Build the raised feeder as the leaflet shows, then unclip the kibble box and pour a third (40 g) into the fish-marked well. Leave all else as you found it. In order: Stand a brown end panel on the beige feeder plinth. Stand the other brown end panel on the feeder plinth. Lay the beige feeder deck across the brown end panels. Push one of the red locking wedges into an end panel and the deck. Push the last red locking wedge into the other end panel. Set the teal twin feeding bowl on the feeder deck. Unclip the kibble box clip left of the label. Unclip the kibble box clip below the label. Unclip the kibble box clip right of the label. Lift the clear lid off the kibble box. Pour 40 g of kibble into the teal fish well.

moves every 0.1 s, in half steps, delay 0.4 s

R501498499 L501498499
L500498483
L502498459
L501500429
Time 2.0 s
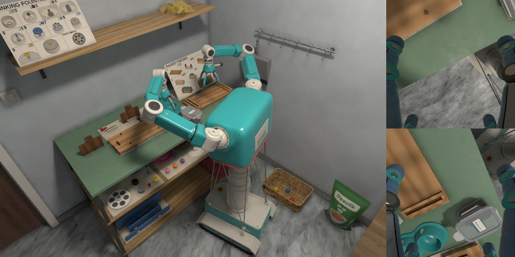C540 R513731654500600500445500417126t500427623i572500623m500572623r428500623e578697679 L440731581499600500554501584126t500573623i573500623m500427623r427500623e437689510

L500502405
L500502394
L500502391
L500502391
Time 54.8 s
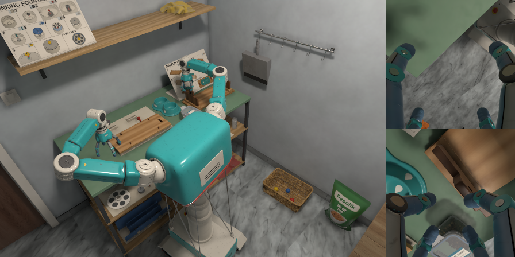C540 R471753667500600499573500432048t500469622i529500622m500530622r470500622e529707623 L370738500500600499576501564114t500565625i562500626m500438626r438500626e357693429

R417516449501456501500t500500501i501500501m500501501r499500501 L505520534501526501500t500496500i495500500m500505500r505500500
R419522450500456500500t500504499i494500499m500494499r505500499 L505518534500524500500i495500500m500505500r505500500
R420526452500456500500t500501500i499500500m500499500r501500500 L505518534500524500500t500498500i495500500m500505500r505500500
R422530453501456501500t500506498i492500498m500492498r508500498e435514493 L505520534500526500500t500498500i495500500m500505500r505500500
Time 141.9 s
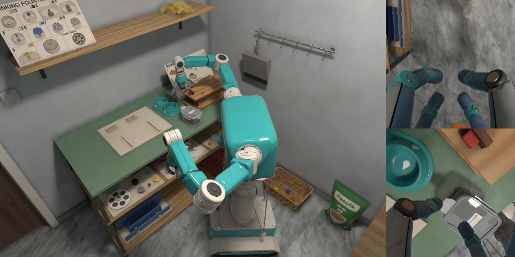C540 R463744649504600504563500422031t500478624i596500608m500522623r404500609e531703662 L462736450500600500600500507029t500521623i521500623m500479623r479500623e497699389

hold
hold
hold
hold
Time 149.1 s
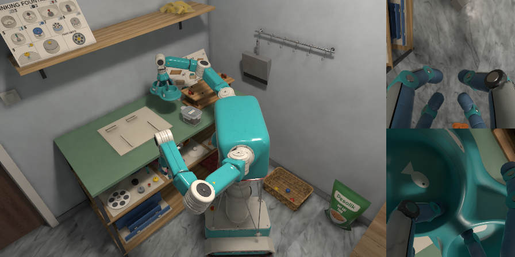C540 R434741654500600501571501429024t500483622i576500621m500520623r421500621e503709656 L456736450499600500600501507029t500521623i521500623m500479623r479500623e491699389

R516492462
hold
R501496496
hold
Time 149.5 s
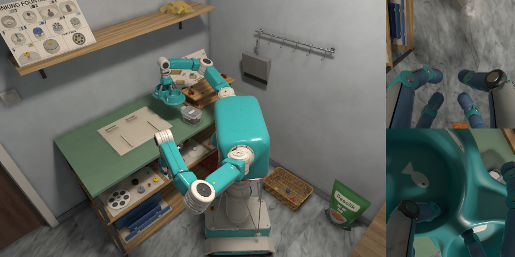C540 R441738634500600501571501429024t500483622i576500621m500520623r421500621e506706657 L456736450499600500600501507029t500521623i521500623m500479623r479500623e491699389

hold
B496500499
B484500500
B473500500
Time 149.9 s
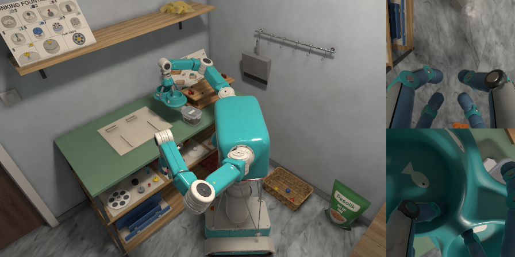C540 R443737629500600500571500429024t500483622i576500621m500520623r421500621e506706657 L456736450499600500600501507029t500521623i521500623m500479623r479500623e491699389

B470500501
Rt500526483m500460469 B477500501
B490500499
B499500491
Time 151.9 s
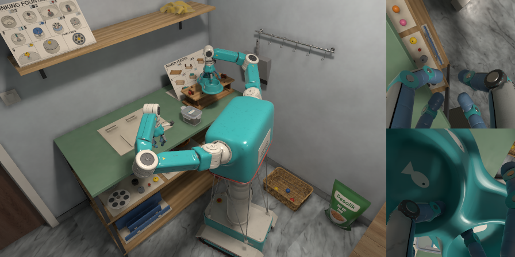C540 R516737665500600500525500403024t500483622i576500621m500520623r421500621e585705657 L436736505499600500589501455029t500521623i521500623m500479623r479500623e434699435

L503496497
hold
R499496499
hold
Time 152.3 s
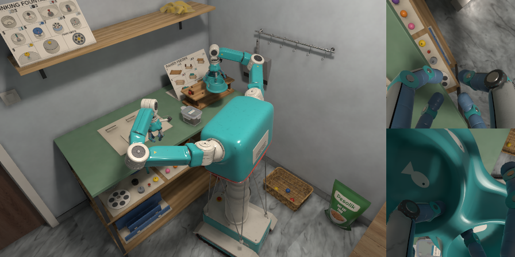C540 R523737668500600500518500402024t500483622i576500621m500520623r421500621e591706655 L433736514500600500586500449029t500521623i521500623m500479623r479500623e426699444

R501496499
hold
hold
Rt500525484m500460468
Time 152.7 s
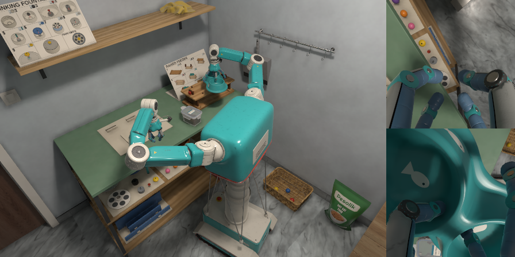C540 R523737668500600500518500402024t500483622i576500621m500520623r421500621e591706655 L433736514500600500586501449029t500521623i521500623m500479623r479500623e426699443

hold
R500498506500506500500 B500500500
R494502520500522500500
R481510538500538500500
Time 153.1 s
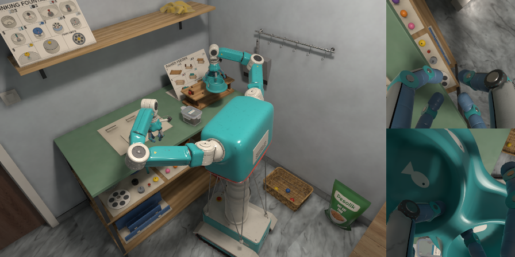C540 R523737668500600500518500402024t500483622i576500621m500520623r421500621e591706655 L433736514499600500586501450029t500521623i521500623m500479623r479500623e426699443

R491510551500554500500 L504496501
R493510559501564501500 L507494502
R481516563500566500500
R473516565500566500500
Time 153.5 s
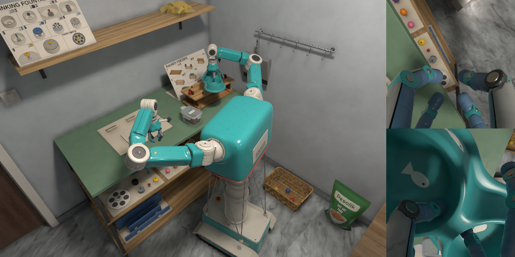C540 R520738671500600500512500401024t500483622i576500621m500520623r421500621e587706657 L431736513500600500587501450029t500521623i521500623m500479623r479500623e426699443

R476514562501566501500 L501498496
R479516556501562501500 L504496493
R478528549500554500500 L502496493
R482532539500540500500
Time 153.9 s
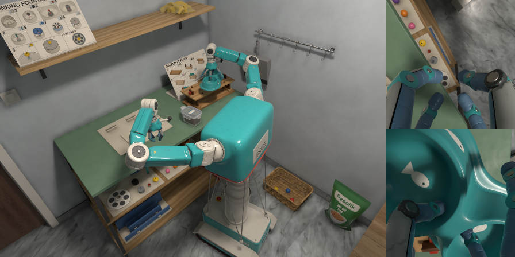C540 R518741683500600499467500406024t500483622i576500621m500520623r421500621e582708657 L432736514499600500586501450029t500521623i521500623m500479623r479500623e426699444

R494528520501520501500 L500498500
R501516504
hold
L501498499
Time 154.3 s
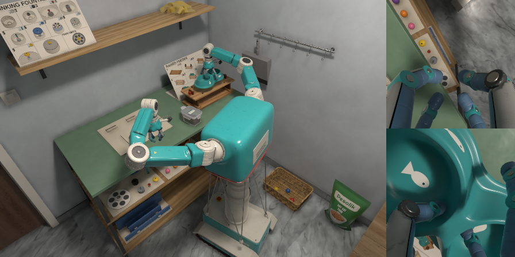C540 R514746695500600499428499431024t500483622i576500621m500520623r421500621e572711657 L433736514499600500586501449029t500521623i521500623m500479623r479500623e426699443

hold
hold
hold
hold
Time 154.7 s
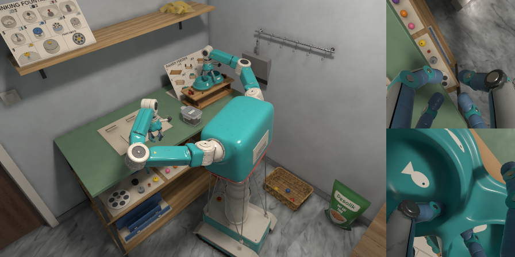C540 R513751698499600500422499438024t500483622i576500621m500520623r421500621e571713658 L433736514499600500586501449029t500521623i521500623m500479623r479500623e426699443

R501500499
R501502499
R500504500
R500506500
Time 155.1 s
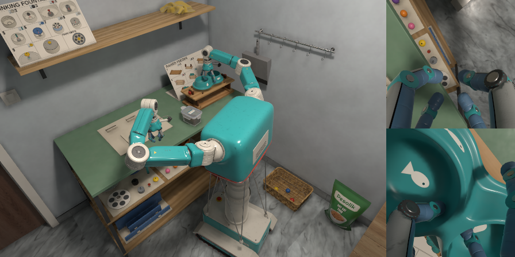C540 R513751698499600500422499437024t500483622i576500621m500520623r421500621e571713658 L433736514500600500586501449029t500521623i521500623m500479623r479500623e426699444

R500508500
R501506501
R503506500
R501506499
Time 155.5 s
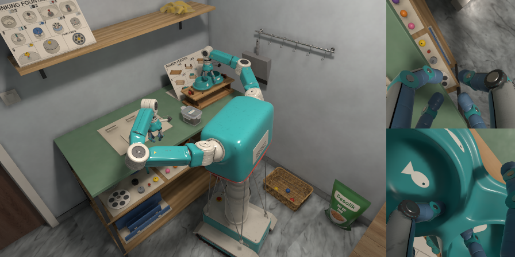C540 R512752698499600500422499437024t500483622i576500621m500520623r421500621e571713658 L433736514500600500586501449029t500521623i521500623m500479623r479500623e426699444

R501506499499500501500
R501506499
R501508499
R500508500
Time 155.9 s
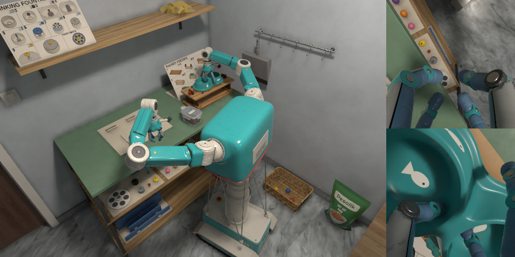C540 R512754699500600500422499437024t500483622i576500621m500520623r421500621e571714658 L433736514500600500586501449029t500521623i521500623m500479623r479500623e426699444

R500506500
R501506499
R501504499
R501502499m500460467
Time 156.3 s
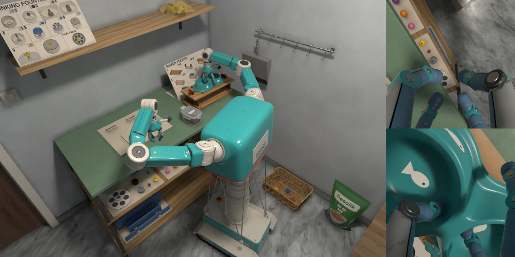C540 R512756699499600499422499437024t500483622i576500621m500520623r421500621e571715658 L433736514500600500586501449029t500521623i521500623m500479623r479500623e426699443

hold
R501496499
hold
hold
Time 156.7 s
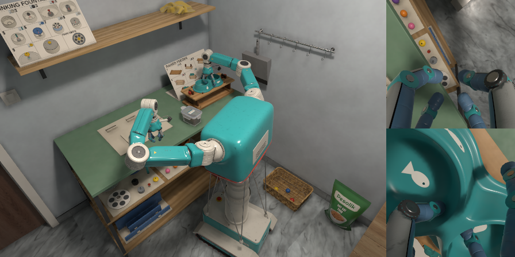C540 R512758699499600499422499437024t500483622i576500621m500520623r421500621e571716658 L433736514500600500586501449029t500521623i521500623m500479623r479500623e426699443

hold
hold
hold
Rt500521488m500465475
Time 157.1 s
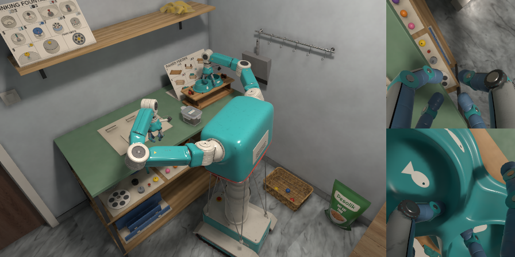C540 R512758699499600499422499437024t500483622i576500621m500520623r421500621e571716658 L433736514500600500586501449029t500521623i521500623m500479623r479500623e426699443

Rt500508496m500485493
Rt500499500m500501500
Rt500498500m500502500
Rt500498500m500503500
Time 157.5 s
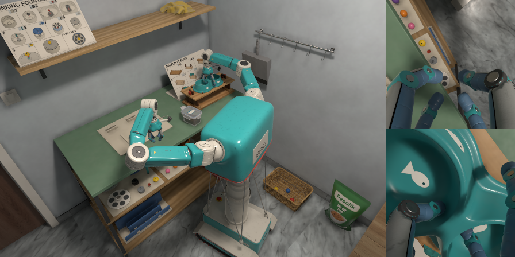C540 R512758699499600499422499437024t500483622i576500621m500520623r421500621e571716658 L433736514500600500586501449029t500521623i521500623m500479623r479500623e426699443

R501498499t500497500m500503500
Rt500493500i509500495m500506500r492500495
Ri514500492m500504500r487500492
Rr487500491
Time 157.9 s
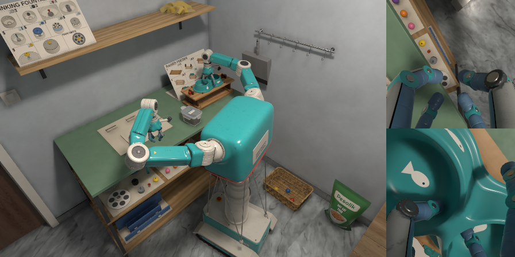C540 R512758699499600499422499437029t500480623i576500621m500522623r421500621e571716658 L433736514500600500586501449029t500521623i521500623m500479623r479500623e426699443

Rt500498500i509500494r491500493
Ri507500495r494500495
Ri506500495r495500496
Ri505500496
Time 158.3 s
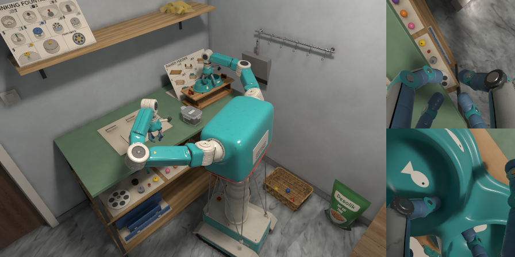C540 R512758699499600499422499437039t500474623i583500618m500527623r415500617e571716658 L433736514500600500586501449029t500521623i521500623m500479623r479500623e426699443

hold
hold
hold
hold
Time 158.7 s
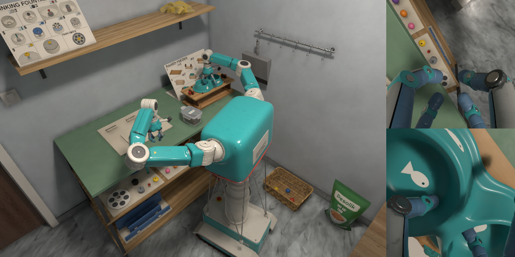C540 R512759699499600499422499437042t500472623i593500611m500528623r405500610e571716658 L433736514500600500586501449029t500521623i521500623m500479623r479500623e426699443

hold
R503498500
hold
hold
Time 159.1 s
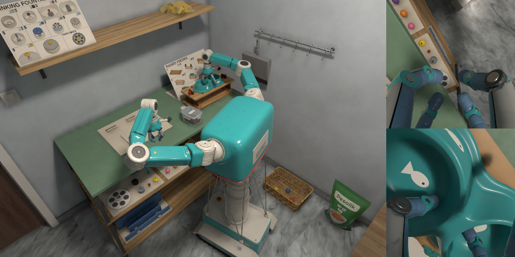C540 R512759699499600499422499437042t500472623i596500609m500528623r404500609e571716658 L433736514500600500586501449029t500521623i521500623m500479623r479500623e426699443

R501496499
hold
R501484499
R501470499
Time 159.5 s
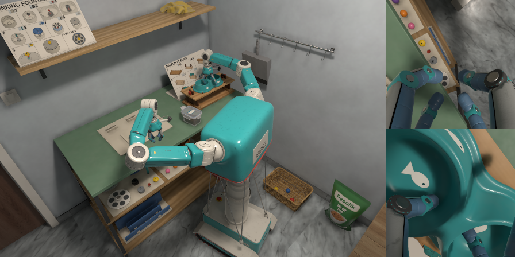C540 R512759699499600499422499437042t500472623i596500609m500528623r404500609e571716658 L433736514500600500586501449029t500521623i521500623m500479623r479500623e426699443

R501456499
R501448499
R501452499
R501466499
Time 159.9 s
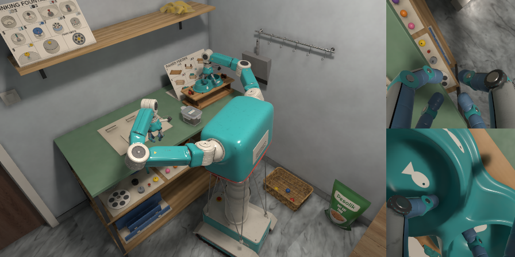C540 R512758699499600499422499437042t500472623i596500609m500528623r404500609e571715658 L433736514500600500586501450029t500521623i521500623m500479623r479500623e426699443

R501482499
R501492499
hold
hold
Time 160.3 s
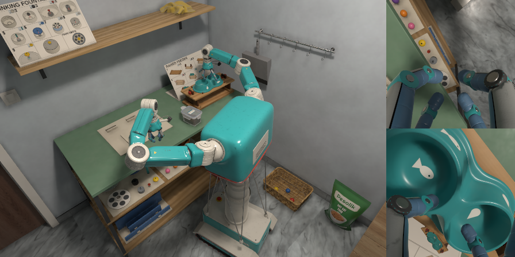C540 R512748699499600499422499437042t500472623i596500609m500528623r404500609e570711657 L433736514499600500586501450029t500521623i521500623m500479623r479500623e426699443

Rt500497501i501500499m500503501r500500499
Rt500478503i503500497m500522503r497500497
Rt500449497i506500494m500551497r494500494
Rt500437483i508500492m500567480r491500490
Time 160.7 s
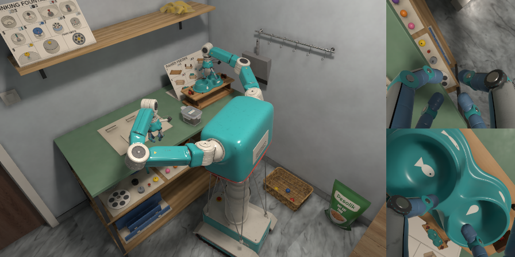C540 R512746699499600499422499437042t500472623i596500609m500528623r404500609e569711657 L433736514500600500586501450029t500521623i521500623m500479623r479500623e426699443

Rt500448475i507500493m500557472r492500491
Rt500471478
Rt500486487
hold
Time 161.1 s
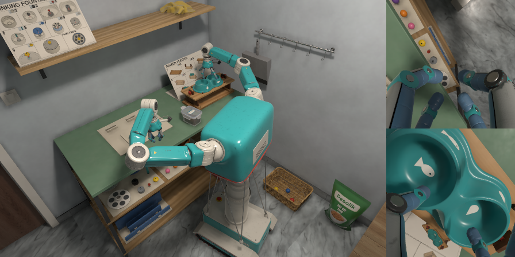C540 R512746698499600499422499437085t500450627i599500606m500548627r403500608e569711657 L433736514500600500586501450029t500521623i521500623m500479623r479500623e426699443

hold
hold
Lt500502501i503500501m500498501r497500501
Lt500513504i520500505m500487503r484500505
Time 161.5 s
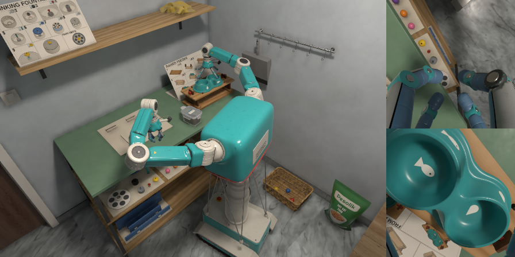C540 R512746698499600499422499437126t500400605i604500600m500603601r397500602e569711657 L433736514500600500586501450029t500521623i521500623m500479623r479500623e426699443

Lt500530505i545500502m500468504r455500501
Lt500540501i563500489m500456500r438500490
Lt500536497i551500485m500460497r448500486
Lt500524495i534500483m500475495
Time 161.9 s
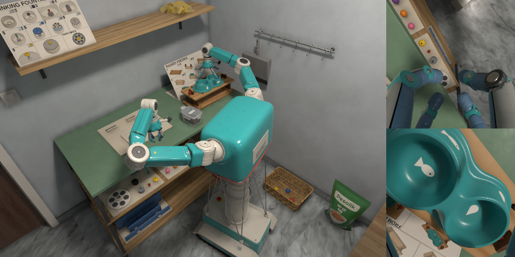C540 R512746698499600499422499437126t500396600i604500601m500604600r397500601e569711657 L433736514500600500586501450029t500521623i522500623m500479624r478500623e426699443

Lt500513496r487500492
Li509500493r489500492
Lt500502499
R500496494500492500500 Li503500498
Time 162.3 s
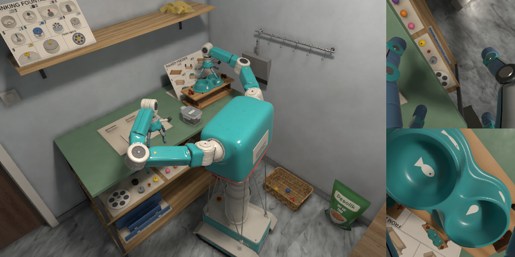C540 R512746698499600499422499437126t500396600i604500601m500604600r397500601e569711657 L433736514500600500586501450109t500561627i578500620m500439627r423500621e426699443

R493496484500476500500
R489498472501456499500i501500499m500501499
R485498462501438499500
R482496456501430501500t500500501r499500499
